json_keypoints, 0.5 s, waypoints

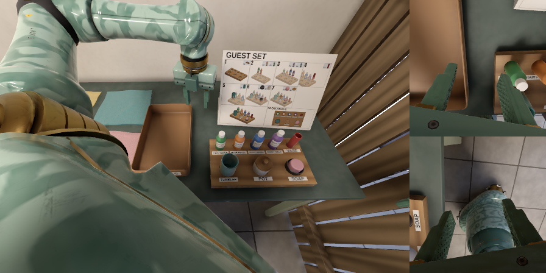R 448 -262 1009, -2 0 -100, -47 -88 1, 59. L 383 314 1024, 1 1 -100, 47 -89 0, 51. Base. Head 42 55. Camera 125 48 1351, 43 39 -82, 67 -74 0
{"right": {"points": [449.9, -261.9, 1128.9, 466.6, -227.5, 1008.5, 429.2, -297.5, 1009.4]}, "left": {"points": [381.8, 313.6, 1143.6, 399.7, 283.2, 1023.6, 366.8, 345.7, 1023.6]}, "base": [0.0, 0.0, 0.000], "head": [0.731, 0.955]}

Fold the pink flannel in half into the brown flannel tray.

{"right": {"points": [450.0, -262.2, 1128.8, 466.7, -227.8, 1008.3, 429.3, -297.7, 1009.3]}, "left": {"points": [381.9, 313.5, 1143.5, 399.7, 283.1, 1023.5, 366.9, 345.6, 1023.6]}, "base": [-18.7, 20.4, 0.038]}
